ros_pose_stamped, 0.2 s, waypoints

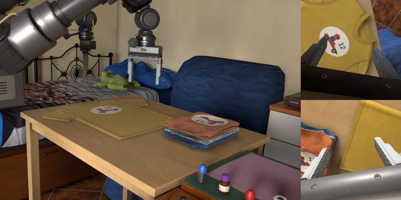R 512 -282 990, 0 -1 -100, -54 84 -1, 89. L 526 147 978, 0 0 -100, 52 85 0, 89. Base. Camera -205 -1117 1193, 65 72 -24, 75 -66 5
right_pose: {position: {x: 0.5120, y: -0.2819, z: 0.9897}, orientation: {x: 0.283, y: -0.959, z: 0.003, w: 0.001}}
right_gripper: {position: 0.0890}
left_pose: {position: {x: 0.5257, y: 0.1471, z: 0.9779}, orientation: {x: 0.270, y: 0.963, z: 0.002, w: 0.002}}
left_gripper: {position: 0.0888}
base: {forward: 0.0000, left: 0.0000, turn_left: 0.000}

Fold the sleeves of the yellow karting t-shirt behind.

right_pose: {position: {x: 0.5058, y: -0.2731, z: 0.9665}, orientation: {x: 0.357, y: -0.934, z: -0.001, w: 0.002}}
right_gripper: {position: 0.0850}
left_pose: {position: {x: 0.5110, y: 0.1524, z: 0.9548}, orientation: {x: 0.341, y: 0.940, z: -0.002, w: -0.001}}
left_gripper: {position: 0.0848}
base: {forward: -0.0001, left: 0.0000, turn_left: 0.000}
